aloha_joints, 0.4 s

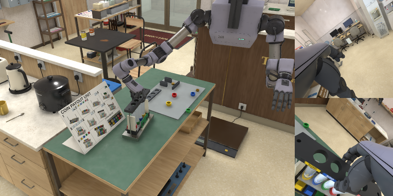R joints 28 39 71 72 -107 -93, 473 -469 229, 1 -2 -100, -2 100 -2, 48, tips 15 16 124, 23 79 125, 5 79 125, -12 42 56, -28 41 51. L joints 0 12 138 7 -80 11, 470 294 367, 34 -3 -94, -94 -3 -33, 96, tips 15 12 123, 26 -105 124, 5 -106 125, -16 -106 122, -40 -102 103. Torso joints 669. Base. Camera 1714 166 1116, -77 -35 -53, -40 92 -3
[0.000, 0.203, 2.402, 0.124, -1.404, 0.191, 1.00, 0.015, 0.012, 0.123, 0.026, -0.105, 0.124, 0.005, -0.106, 0.125, -0.016, -0.106, 0.122, -0.040, -0.102, 0.103, 0.491, 0.676, 1.238, 1.249, -1.874, -1.629, 0.50, 0.015, 0.016, 0.124, 0.023, 0.079, 0.125, 0.005, 0.079, 0.125, -0.012, 0.042, 0.056, -0.028, 0.041, 0.051, 0.669, 0.000, 0.000, 0.000]

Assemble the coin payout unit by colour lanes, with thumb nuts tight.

[0.001, 0.203, 2.401, 0.125, -1.404, 0.191, 1.00, 0.015, 0.012, 0.123, 0.026, -0.105, 0.124, 0.005, -0.106, 0.125, -0.016, -0.106, 0.122, -0.040, -0.102, 0.103, 0.513, 0.663, 1.198, 1.227, -1.888, -1.653, 0.35, 0.018, 0.048, 0.115, 0.022, 0.064, 0.123, 0.005, 0.062, 0.120, -0.012, 0.042, 0.056, -0.028, 0.041, 0.051, 0.669, 0.000, 0.000, 0.000]
